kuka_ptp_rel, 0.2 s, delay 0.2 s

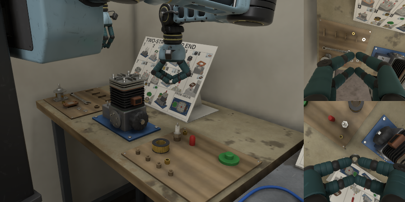R joints 78 34 -91 103 -102 84 135, 441 -89 158, 0 0 -100, -43 90 0, 9, tips 19 -12 109, 19 13 109, -19 7 108, -19 -6 108. L joints 100 58 -102 97 -85 86 -52, 497 293 244, 0 0 -100, 0 -100 0, 1, tips 19 10 130, 19 -7 129, -19 -7 129, -19 8 129. Torso joints 842. Base. Camera -278 -561 412, 74 57 -34, 61 -79 0

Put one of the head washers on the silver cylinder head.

R: PTP_REL {A1 0.65, A2 -9.68, A3 0.51, A4 -7.27, A5 0.59, A6 1.16, A7 0.27}
R: GRIP(0.0)
L: GRIP(0.0)
L: SET_thumb({thumb_x 0.0, thumb_y -2.7, thumb_z -1.1})
L: SET_index({index_x 0.0, index_y 4.4, index_z -2.0})
L: SET_middle({middle_x 0.0, middle_y 3.9, middle_z -2.3})
L: SET_ring({ring_x 0.0, ring_y -3.0, ring_z -3.2})
